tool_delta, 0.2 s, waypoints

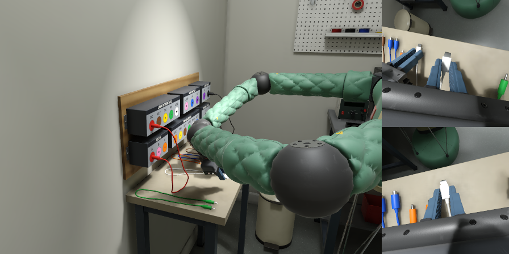R 161 523 1040, 55 81 -21, -36 0 -93, 16. L 121 476 926, 42 83 35, -31 50 -81, 16. Base. Camera 1321, 0 30 95, 100 -1 0

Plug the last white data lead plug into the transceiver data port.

R517500477500488500484 L502495490500496500485 B500500500
